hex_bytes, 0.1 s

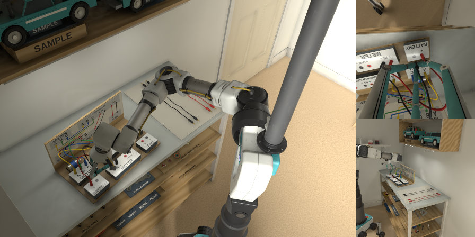R -295 1193 781, -27 96 9, -95 -25 -20, 6, tips 0 -7 199, 10 6 199, -7 5 199. Base. Camera 2107, 3 73 68, 100 -4 0

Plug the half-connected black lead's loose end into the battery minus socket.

8037FA821800800800FFF7FA80C7F9800800800800800800800800800
